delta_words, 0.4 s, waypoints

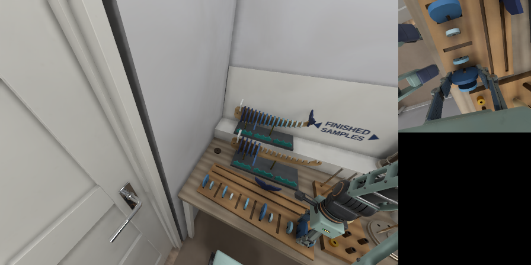R 403 642 168, 0 100 0, 52 0 85, 68. Base. Camera 698, 0 64 76, 100 0 0

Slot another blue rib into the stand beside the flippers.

R left 7 up 58 away 39 tipaway 0 close 8 B500500500
